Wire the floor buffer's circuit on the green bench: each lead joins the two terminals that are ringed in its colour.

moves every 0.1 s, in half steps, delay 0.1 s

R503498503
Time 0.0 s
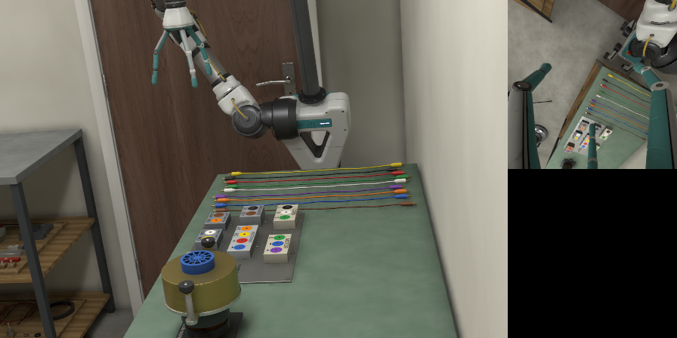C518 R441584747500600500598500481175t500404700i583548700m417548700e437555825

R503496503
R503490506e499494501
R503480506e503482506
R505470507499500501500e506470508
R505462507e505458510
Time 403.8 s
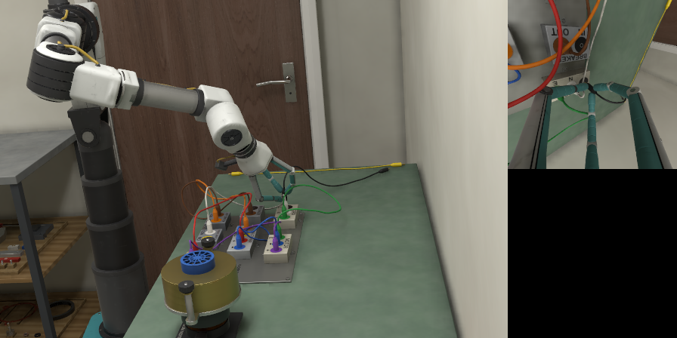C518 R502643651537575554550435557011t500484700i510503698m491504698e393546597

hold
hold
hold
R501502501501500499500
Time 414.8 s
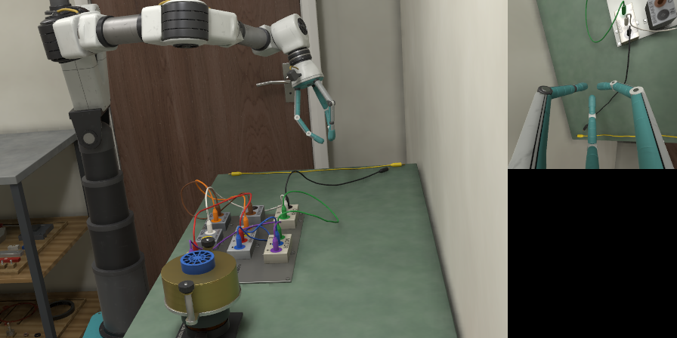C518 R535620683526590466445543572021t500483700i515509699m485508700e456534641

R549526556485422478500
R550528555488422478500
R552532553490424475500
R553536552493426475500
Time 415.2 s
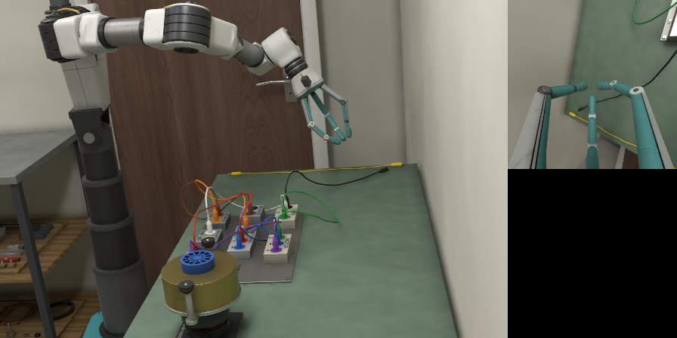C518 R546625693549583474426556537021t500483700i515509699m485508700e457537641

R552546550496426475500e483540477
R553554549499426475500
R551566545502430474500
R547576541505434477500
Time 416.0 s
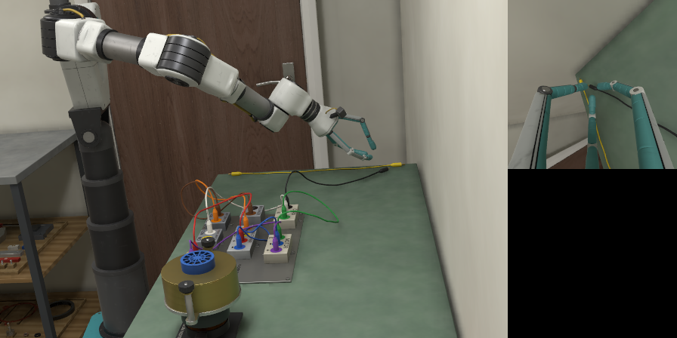C518 R564644710571566522437575480021t500483700i515509699m485508700e453555638

R507526510
R503510506501498499500
hold
hold
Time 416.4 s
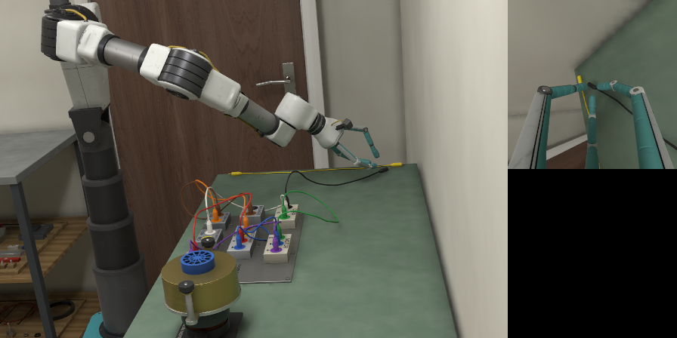C518 R566650713571564527440576477021t500483700i515509699m485508700e452562640

hold
hold
R510506507500490500500
R522514512500478500500
R532526519500464500500
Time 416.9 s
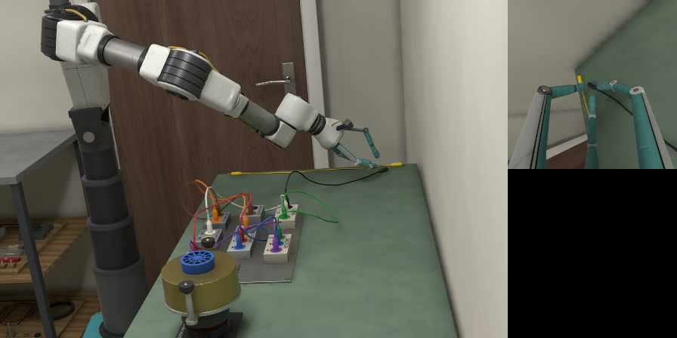C518 R567650713571564528440577477021t500483700i515509699m485508700e452562640

R536530520500460500500
R528532517500468500500
R516532512
R505524507
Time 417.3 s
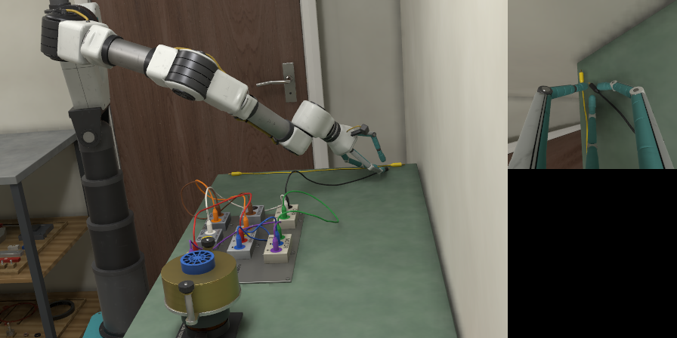C518 R572655716564564542446577465021t500483700i515509699m485508700e456564646

hold
Rm499503501
Ri501504501
Rm500505501
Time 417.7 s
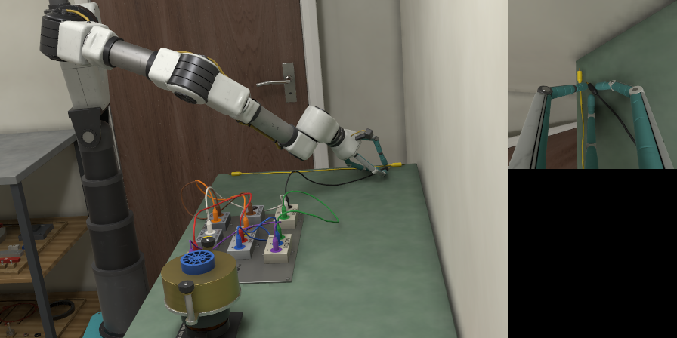C518 R573658717563564544447577464019t500483700i514506698m485505699e456567649

Ri502505502
Rt500502500i485494496m517495495
R497504503
Ri488496496m512495496
Ri489501497m509501498
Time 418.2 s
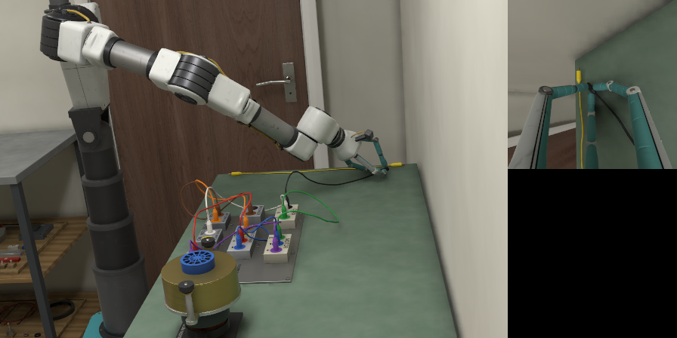C518 R573658717563564544447577463011t500484700i510502698m491502698e456567649

Ri489502497
hold
hold
hold
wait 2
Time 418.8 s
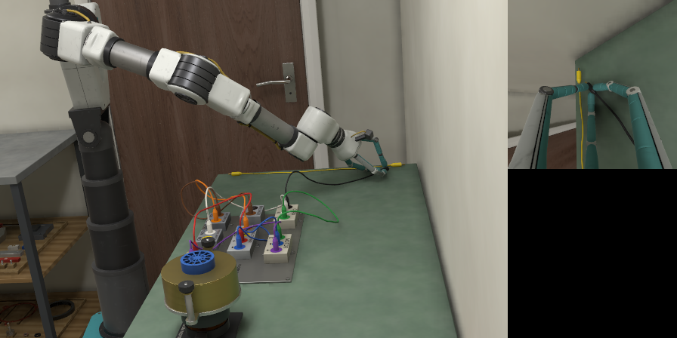C518 R573658717563564544447577464011t500485700i510503698m490503698e456567649

R497490503
R497482503
R499472501
R500466500
R499466501
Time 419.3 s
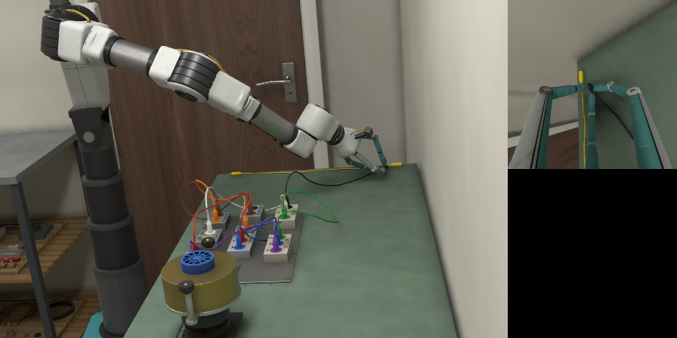C518 R573656717563564544447577464011t500485700i509504698m490504699e456565648

R497472503
R499480501
hold
hold
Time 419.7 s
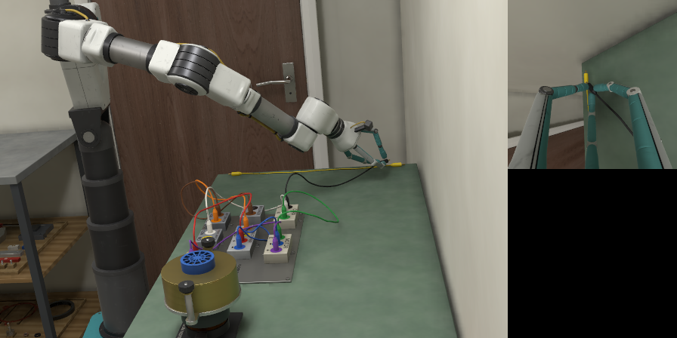C518 R573652717563564544447577464011t500485700i509504698m490504699e457561647

hold
R494472500499502499500
R490446499499508499500
R486412498499526499500
R477394498500542500500e499420472
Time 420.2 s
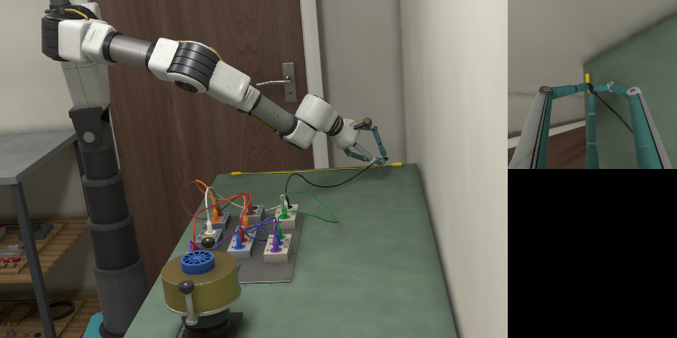C518 R573649717564564543447577464011t500485700i509504698m490504699e457558645

R472384498500558500500
R464388494500568500500
R454398488500572503500
R444414478499576507500
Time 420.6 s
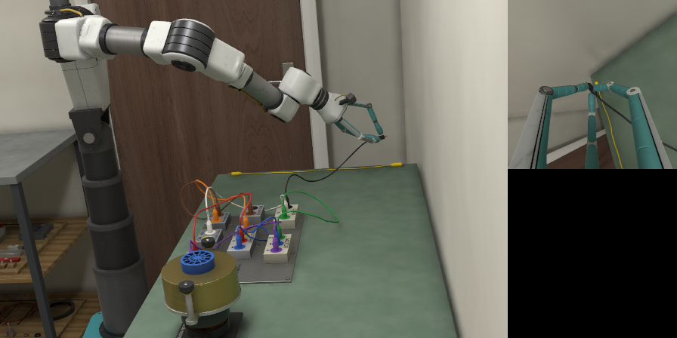C518 R570631715573564523439577481011t500485700i509504698m490504699e457545641

R436432469499576513500
R432450465499578518500
R430468460502578524500
R429482459508578527500
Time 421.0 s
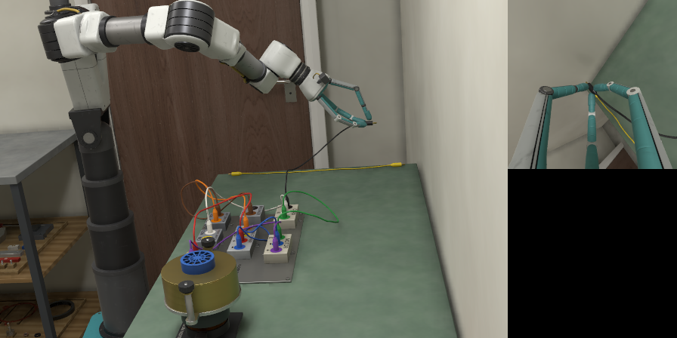C518 R560619708573568491433573510011t500485700i509504698m490504699e459535645

R432490459512578528500e514476532
R433494457517578529500
R436494457521578527500
R436494454524576527500
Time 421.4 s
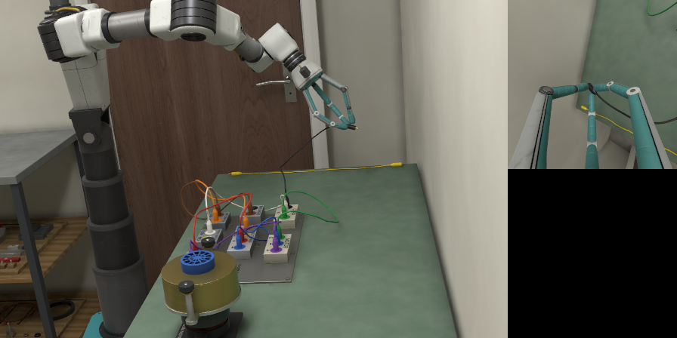C518 R548618699552579468434561545011t500485700i509504698m490504699e461531650

R437494453528576523500
R437494450531574520500
R436494449533574517500
R434494447537572515500e463502436
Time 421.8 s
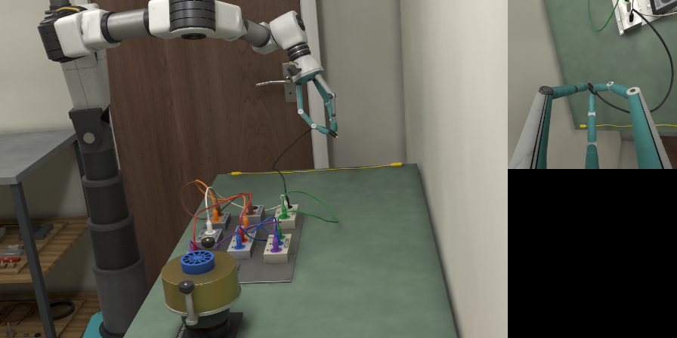C518 R536618690525590465455543578011t500485700i509504698m490504699e460530647

R433494446540572510500
R431494442541570505500
R428494442543568501500
R425496439545568498500
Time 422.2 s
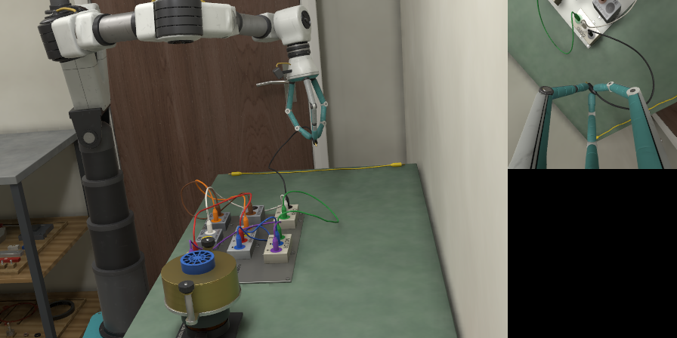C518 R524618682506598480490520597011t500485700i509504698m490504699e452531634

R420496440545566493500
R415498438545564490500
R411498437545560484500
R407498436544556478500
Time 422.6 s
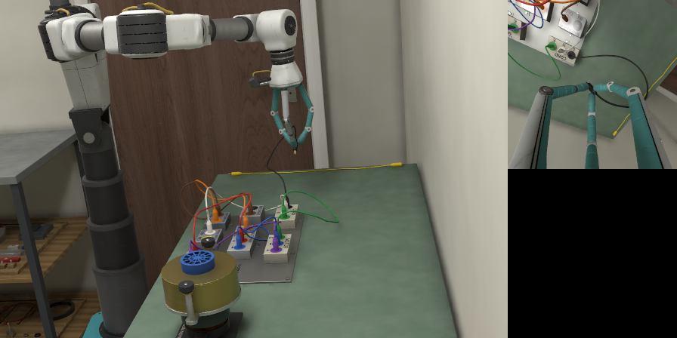C518 R511618673507600504528494596011t500485700i509504698m490504699e433535615

R400500432543550474500
R392500428543540471500
R384506423543524469500
R384516420541510467500
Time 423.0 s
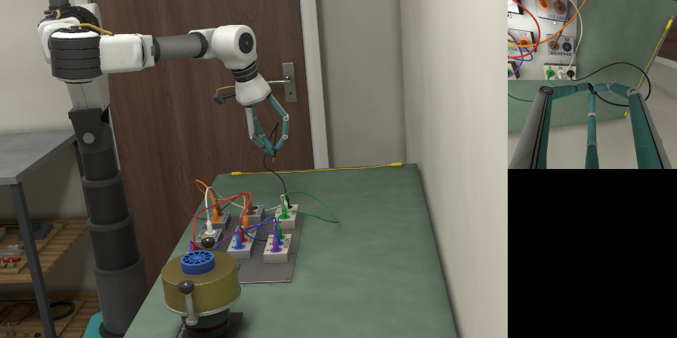C518 R496618662524594525552466578011t500485700i509504698m490504699e399540598

R400552432540502469500
R427588449534498472500
R462608473523498481500
R487606491512500487500
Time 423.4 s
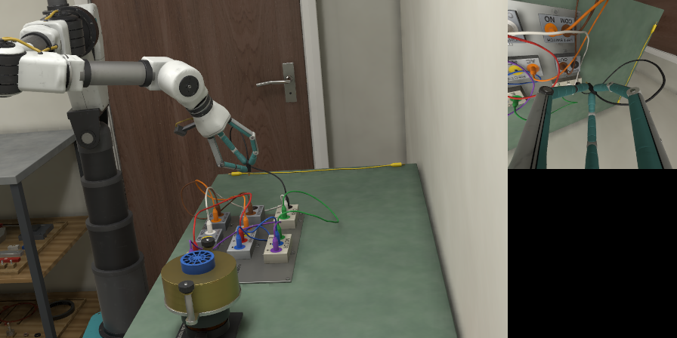C518 R480624652541580544546440565011t500485700i509504698m490504699e366540595

R502582507
R505558515
R505530515
hold
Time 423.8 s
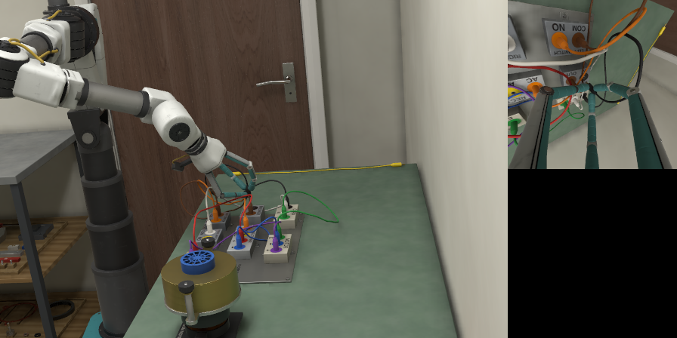C518 R479639651546574549542434562010t500486699i509504698m490504699e368541595

hold
hold
hold
hold
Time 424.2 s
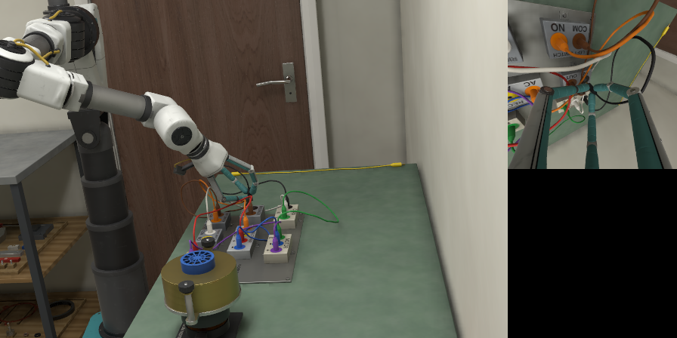C518 R480641652546575549543434562010t500486699i509504698m490504699e369541595

hold
hold
R499506504503500500500
R499512504
